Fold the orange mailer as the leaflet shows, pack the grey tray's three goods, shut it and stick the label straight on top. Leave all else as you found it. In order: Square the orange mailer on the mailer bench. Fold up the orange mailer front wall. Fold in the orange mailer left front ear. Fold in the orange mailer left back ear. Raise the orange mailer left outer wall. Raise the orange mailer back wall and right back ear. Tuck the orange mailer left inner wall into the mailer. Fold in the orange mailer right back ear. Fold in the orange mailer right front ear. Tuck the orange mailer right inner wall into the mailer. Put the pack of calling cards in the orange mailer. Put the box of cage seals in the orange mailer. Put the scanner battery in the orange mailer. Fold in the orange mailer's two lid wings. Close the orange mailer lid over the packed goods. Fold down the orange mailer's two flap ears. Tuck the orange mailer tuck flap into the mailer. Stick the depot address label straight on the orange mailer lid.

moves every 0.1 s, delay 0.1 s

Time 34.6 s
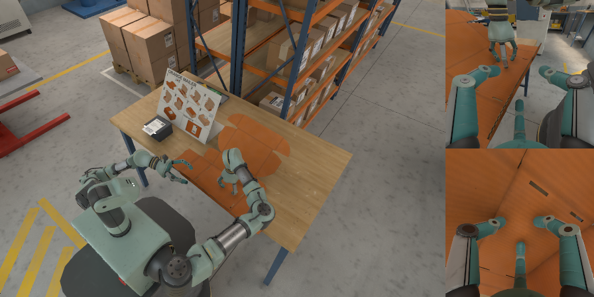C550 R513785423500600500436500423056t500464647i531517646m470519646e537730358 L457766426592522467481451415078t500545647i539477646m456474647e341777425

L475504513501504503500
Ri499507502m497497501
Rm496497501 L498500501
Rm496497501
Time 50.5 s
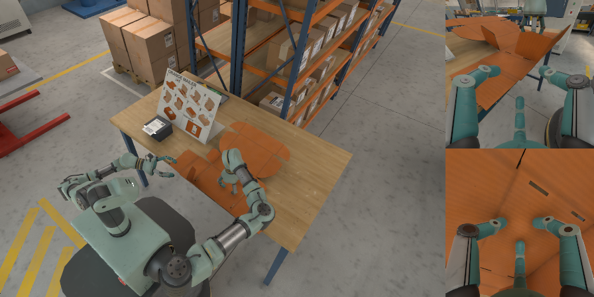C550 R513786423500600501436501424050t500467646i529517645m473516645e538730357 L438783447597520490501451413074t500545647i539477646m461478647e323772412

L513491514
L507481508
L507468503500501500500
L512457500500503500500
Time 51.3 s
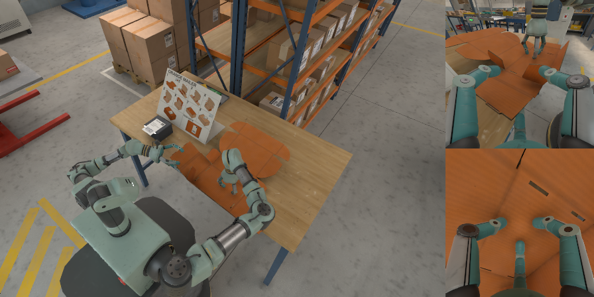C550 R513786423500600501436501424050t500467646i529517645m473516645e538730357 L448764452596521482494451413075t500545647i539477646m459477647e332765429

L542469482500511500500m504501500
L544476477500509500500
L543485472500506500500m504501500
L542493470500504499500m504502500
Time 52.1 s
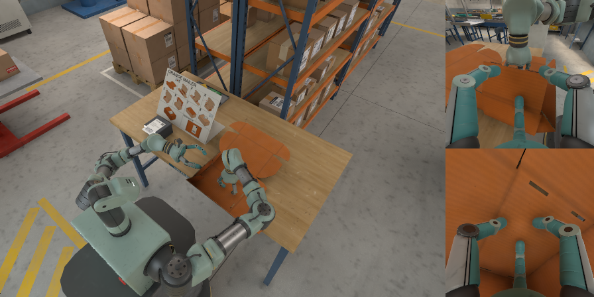C550 R513786423500600501436501424050t500467646i529517645m473516645e538730357 L477752435591521465478451416072t500545647i539478646m463477647e360767443

L493497503500499500500m499501500
L475492516500497500500m498501500e477494497
L461491522500496500500m497501500e463490494
L454493521500494500500m496500500e455489489
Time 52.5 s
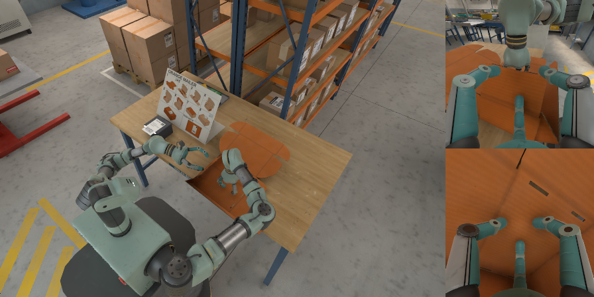C550 R513786423500600501436501423050t500467646i529517645m473516645e538730357 L477751434592520466480451415071t500545647i539478646m465479646e359767442

L452497515500494500500
L451500507500494500500m497499500
L451502497500496500500
L452503486m499499500
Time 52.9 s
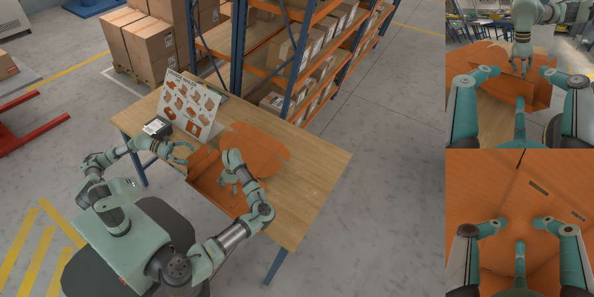C550 R513786423500600501436501424050t500467646i529517645m473516645e538730357 L459750441594520473486451414073t500545647i539478646m461478646e341763437

L471502473500502499500m500499500
L496500462500504497500
L523499459499506497500
L540499463499507497500
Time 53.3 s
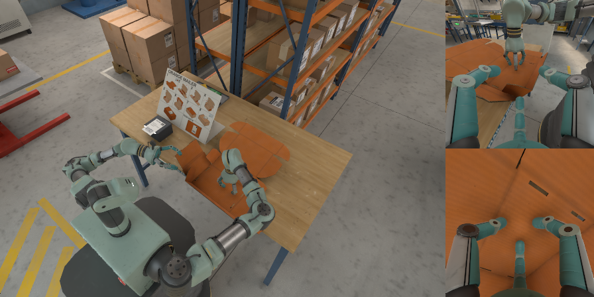C550 R513786423501600501436501424050t500466646i529516645m473516645e538730357 L447751433594519473485451414074t500545647i539478646m461477646e328759429

L551498469499508498500
L555499472499508499500
L542499479500506499500
L523499489
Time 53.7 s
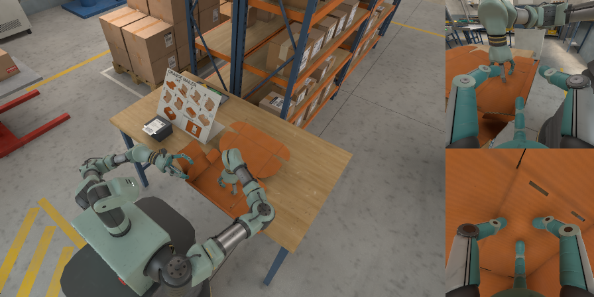C550 R513786423500600501436501423050t500467646i529517645m473516645e538730357 L463751421592516464476450417074t500545647i539478646m461477646e345768436

hold
L500499499
hold
hold
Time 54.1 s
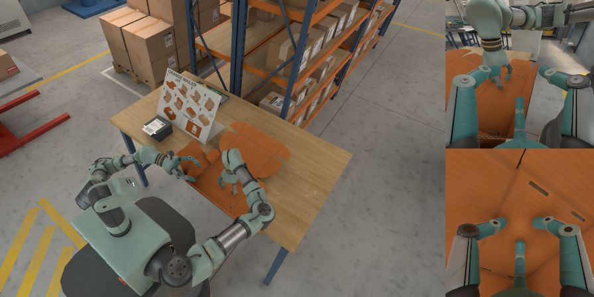C550 R513786423501600501436501424050t500467646i529517645m473516645e538730357 L469751418591515462473451417074t500545647i539478646m461477646e351770437

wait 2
L500500500
hold
L501500500
hold
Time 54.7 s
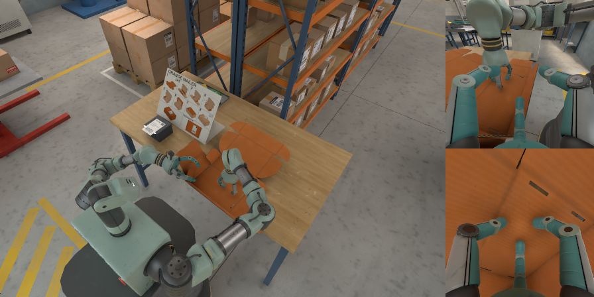C550 R513786423500600501436501424050t500467646i529517645m473516645e538730357 L469751418591515462473451417074t500545647i539478646m461477646e351770437

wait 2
L499503496
L498507493
L497511491
R501508497 L498510491
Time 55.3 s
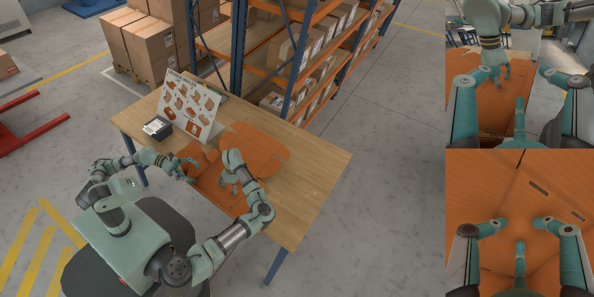C550 R513786423500600501436501424050t500467646i529517645m473516645e538730357 L468753417591515462473451417074t500545647i539478646m461477646e351771436

R501501497 L499507493
R502492495
R508474486
R514458475500501501500t500498501i502501501m497501501
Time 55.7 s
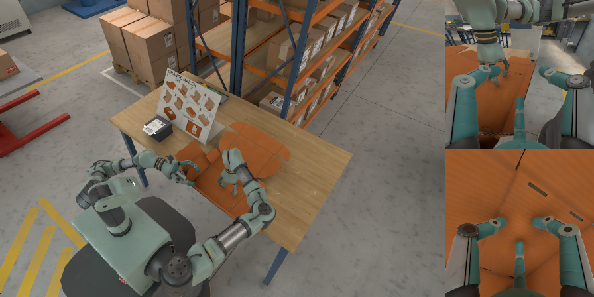C550 R513785423500600500436500424052t500466646i529517646m472517646e538730357 L468756415591515462473451417074t500545647i539478646m461477646e349772435

R520459469501506504500t500499500
R524472468502511509500
R527483471502515513500
R529488472502517514500
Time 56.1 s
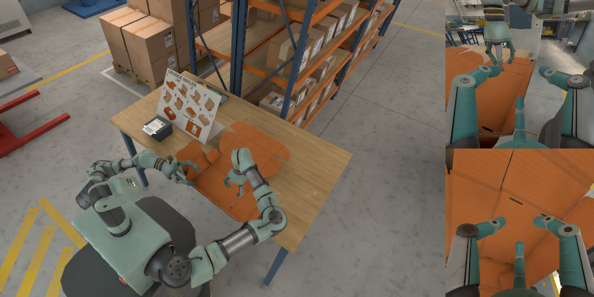C550 R520772412494600502429497430055t500465646i531518647m469517647e545723347 L468755415591515462473451417074t500545647i539478646m461477646e349772435

R528489472502518514500
R527489472502518514500e514515462
R527489472502517514500e512514461
R527490473502517514500
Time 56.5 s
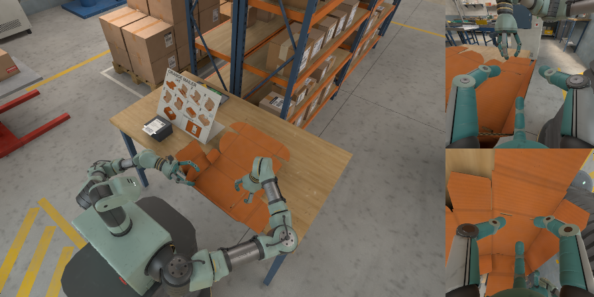C550 R530768403477597509417485447055t500465646i531518647m469518647e552727332 L468755415591515462473451417074t500545647i539478646m461477646e349772435

R528493479502518514500
R529496488503518514500
R529500498503518514500
R530504505503517514500
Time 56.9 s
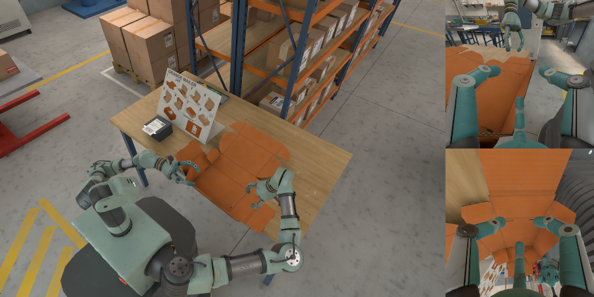C550 R540766396463591519411471466055t500465646i531518647m469518647e555731319 L468755415591515462473451417074t500545647i539478646m461477646e349772435

R530506509502517514500
R530506510502518514500
R530505510502518514500
R530506510503518514500
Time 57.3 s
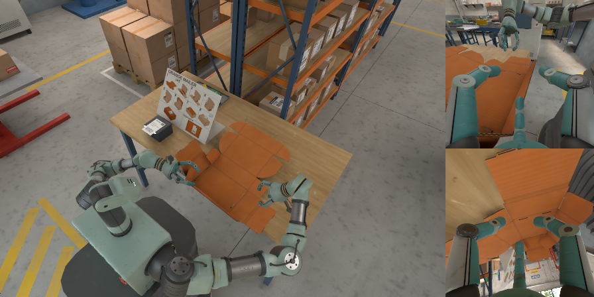C550 R552768400452582531412455485056t500465646i531518647m469518647e555735318 L468755415591515462473451417074t500545647i539478646m461477646e349772435

R529506510503518514500
R528507511503518514500
R523508515503518514500
R515510520503518514500
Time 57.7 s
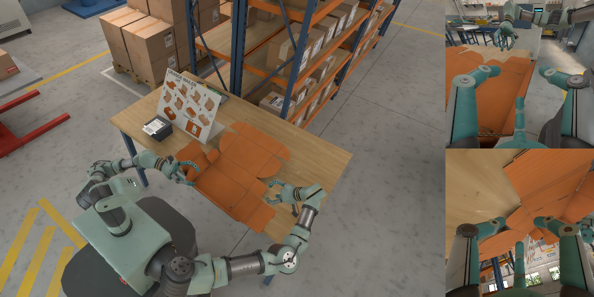C550 R563770404447571545421439502056t500465646i531518647m469518647e553738320 L468755415591515462473451417074t500545647i539478646m461477646e349772435

R507513525502518513500
R502514527502516512500
R499510519502511509500
hold
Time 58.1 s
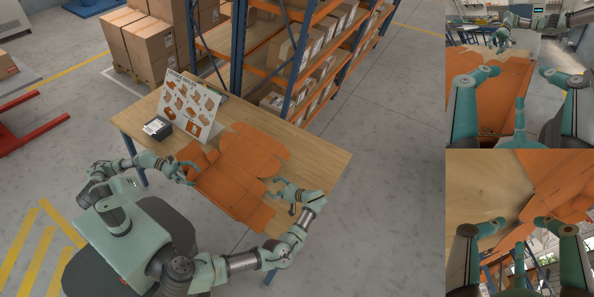C550 R566775414446561559434427516056t500465646i531518647m469518647e551743326 L468755415591515462473451417074t500545647i539478646m461477646e349772435

hold
hold
hold
hold
R499498499 L499499500
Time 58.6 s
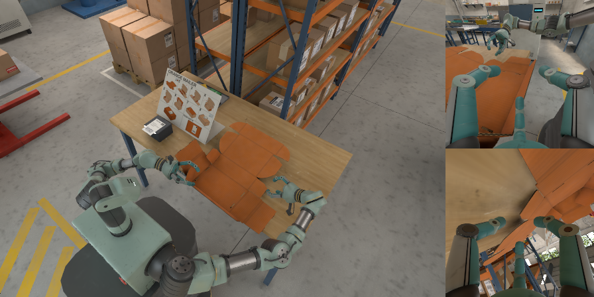C550 R566775415447559561436425517056t500465646i531518647m469518647e550745327 L468755415591515462473451417074t500545647i539478646m461477646e349772435

R499498498
hold
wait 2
Rt500510500i508505500m492505500
Rt500515501
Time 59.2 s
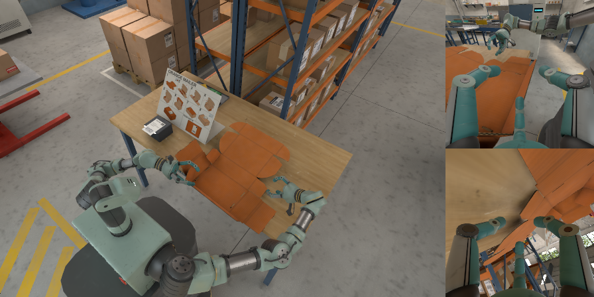C550 R566775415447559561436425517056t500465646i531518647m469518647e550745327 L468755415591515462473451417074t500545647i539478646m461477646e349772435

Rt500515501
Rt500512500
hold
Rt500503499
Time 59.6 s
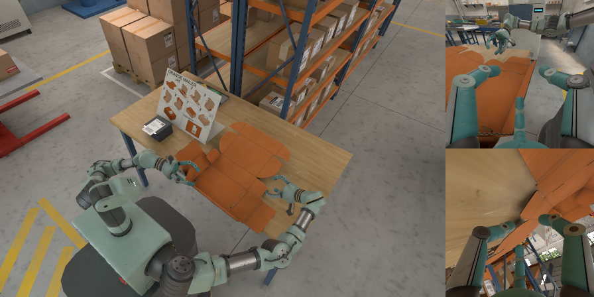C550 R566775415447559561436425517055t500483647i538522647m461522647e550745327 L468755415591515462473451417074t500545647i539478646m461477646e349772435

hold
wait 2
R495506502
R492514505
R489521507
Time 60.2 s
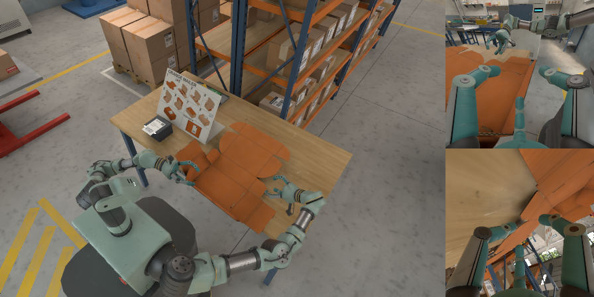C550 R565777415447559561436425517054t500485646i539522647m461522647e550746327 L468755415591515462473451417074t500545647i539478646m461477646e349772435

R487520509 L499499499
R478513516
R469505524
R466500526e488514515
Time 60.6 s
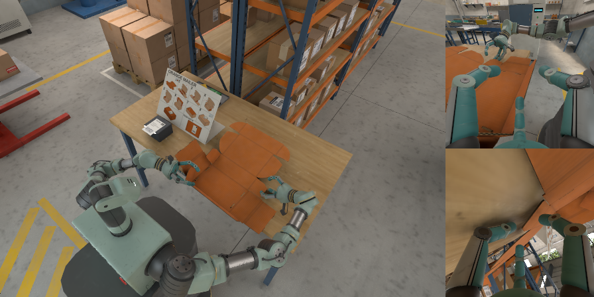C550 R560783420447559561436425517054t500485646i539522647m461522647e547750329 L468755415591515462473451417074t500545647i539478646m461477646e349772434

R469498524
R473498521
R476498518500500499500
R482495511504497497500
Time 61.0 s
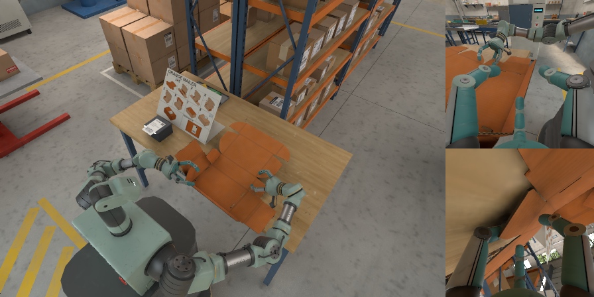C550 R549784429447559561436425517054t500485646i539522647m461522647e544755333 L468755415591515462473451417074t500545647i539478646m461477646e349772435

R489492503507494494500
R493490498510492492500
R494489497510491492500t500501501
R493490498511488494500
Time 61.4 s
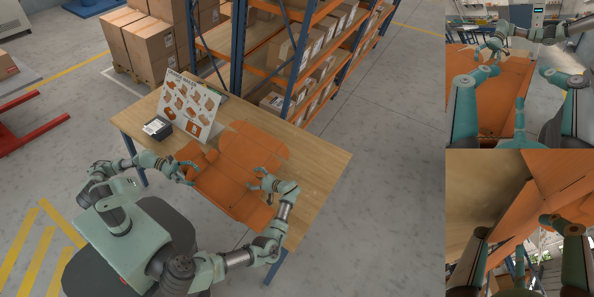C550 R545782432447558562431429508054t500484646i539522647m461522647e543756333 L468755415591515462473451417074t500545647i539478646m461477646e349772435

R492491500512485497500
R491492501513483499500t500501499
R492493501512483500500
R494494501508488500500t500501498
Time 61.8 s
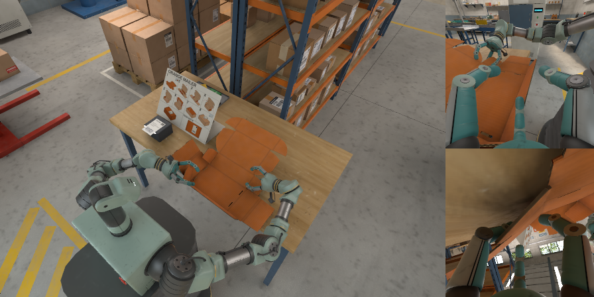C550 R542778432438551559428433482054t500485647i539522647m461522647e543755335 L468755415591515462473451417074t500545647i539478646m461477646e349772435

Rt500501498
Rt500501498 Lm501500501
hold
Rt500500501
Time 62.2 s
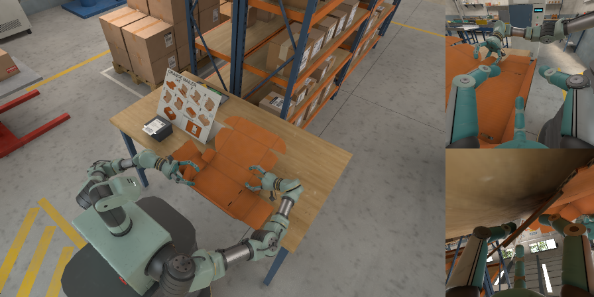C550 R541778432433548557430434473054t500485645i539522647m461522647e542752339 L468755415591515462473451417074t500545647i539478646m461477647e349772435

Rt500500502 Lm500501500
Rt500498502i488493500m513493500
Ri492495503m508496503
Rt500501500i483490497m517490496
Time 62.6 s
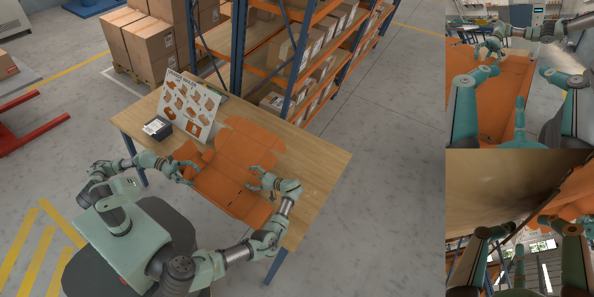C550 R541778432433548557430434473047t500483647i533519647m467519647e542752339 L468755415591515462473451417073t500545647i539478646m461478647e349772435

Rt500503499i482490494m518489494
Rt500505498i482490493m518489493
Rt500505497i485491494m515492494
Ri487492495m513493495
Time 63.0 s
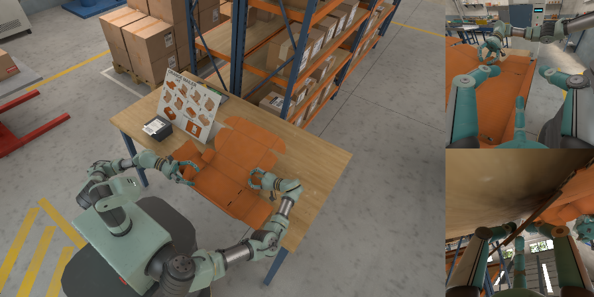C550 R541778432433548557430434473019t500485647i516510643m484509643e542752339 L468755415591515462473451417073t500545647i539478646m461478647e349772435

Rt500500499i488493495m513493495
Rt500498500i488492494m512493494
Rt500497502i488492493m513493493
Rt500498502i487493492
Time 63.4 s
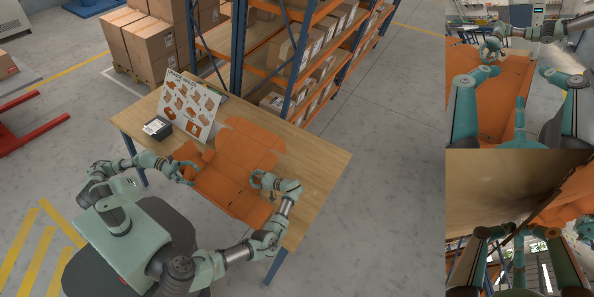C550 R541778432433548557430434473003t500485646i506503640m495501639e542752339 L468755415591515462473451417073t500545647i539478646m461478647e349772435

Rt500500502i486494492
Rt500504500i487496492
Rt500507498
Rt500510495
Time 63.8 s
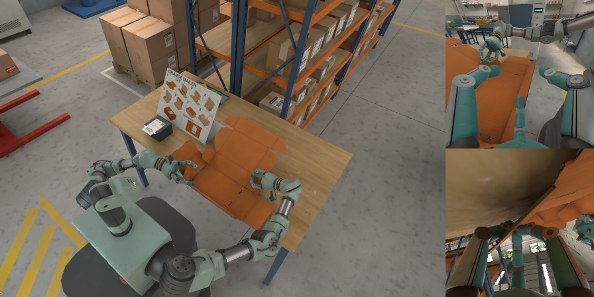C550 R541778432433548557430434473004t500482649i506499640m495497639e542752339 L468755415591515462473451417073t500545647i539478646m461478647e349772435

Rt500511493
Rt500512491 L496497500
Rt500513491 L491495501500499500500
Rt500513491 L487494502500498500500
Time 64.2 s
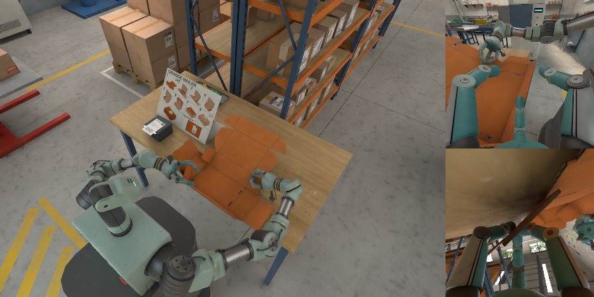C550 R541778432433548557430434473002t500484646i505501640m495498640e542752339 L467755415591515462473451417073t500545647i539478646m461478647e348772435

Rt500513493i488495492 L485493503500498500500
Rt500513494m514497491 L477497507496498501500e477494490
Rt500514496 L465502514488497501500
Rt500514497m513497492 L454508520481496501500
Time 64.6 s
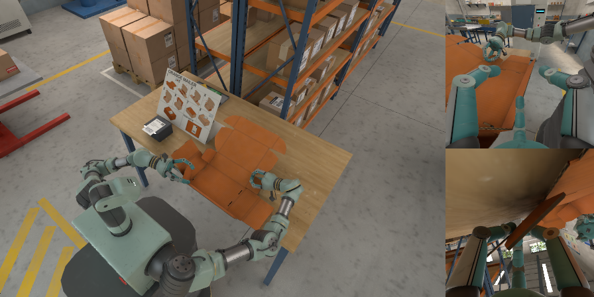C550 R541778432433548557430434473001t500485645i505501640m495499639e542752339 L460754418592515464476448418073t500545647i539478646m461478647e342769433

Rt500513497m512497492 L449510524478496501500
Rt500511496m512496492 L450510524478496501500
Rt500508496 L453509524478496501500
Rt500506495 L460509523478496501500
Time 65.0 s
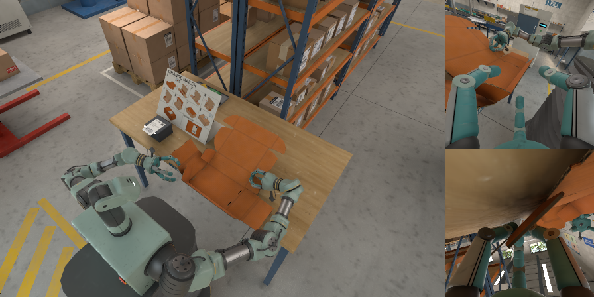C550 R540778432433548557430434473000t500487648i505503641m495501640e542752339 L445757426593508465481430431073t500545647i539478646m461478647e325766421

Rt500504494 L470508522478497501500
Rt500502493 L477507521478497502500
Rt500502494 L481506520478497502500
Rt500504496 L482506520478496502500
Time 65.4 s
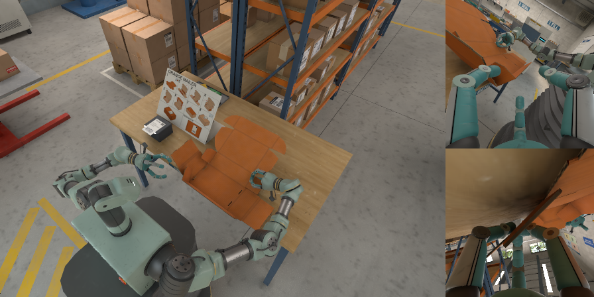C550 R540778432433548557430434473003t500483645i505500640m495498639e542752339 L431761436595500469486411456073t500545647i539478646m461478647e319767413

Rt500506499 L482506520478496501500
Rt500509502 L483506519478496501500
Rt500511502 L485507519478496501500
Rt500511501 L489507518478496502500
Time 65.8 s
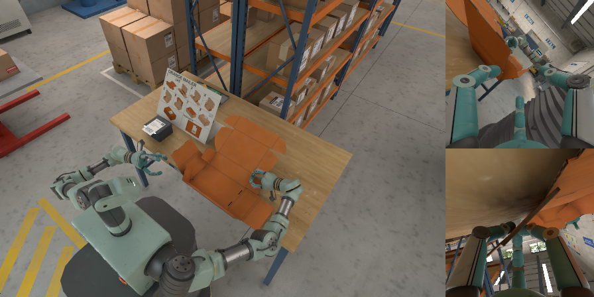C550 R540778432433548557430434473003t500483646i505500640m495498639e542752339 L426763443596495474489403479073t500545647i539478646m461478647e317767410

Rt500511499 L494507518478496502500
Rt500509496 L498507517478496502500
Rt500507493 L499507517478496502500
Rt500497495 L500507516478496502500
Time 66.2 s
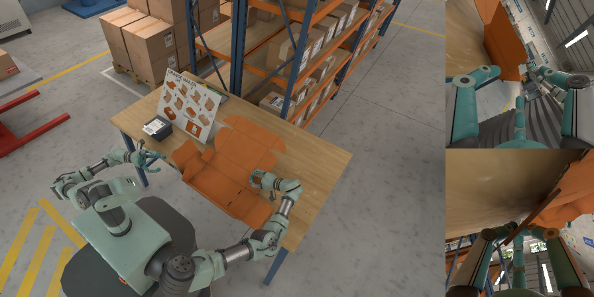C550 R540778432433548557430434473000t500487649i505502641m495500640e542752339 L423766451598490482492401510073t500545647i539478646m461478647e317767410

Rt500493495 L502508515478496502500
Rt500496495 L513510508478496501500
Rt500501496 L531516497478496501500
Rt500507499 L536515490483497501500
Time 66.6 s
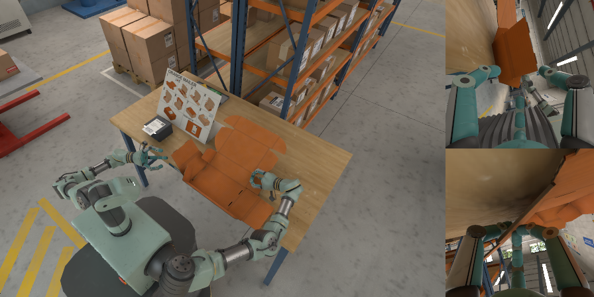C550 R540778432433548557430434473006t500479644i505499640m495497639e542752339 L426770456599488489493408538073t500545647i539478646m461478647e319768411

Rt500509501 L524508491490498501500
R500498498
hold
hold
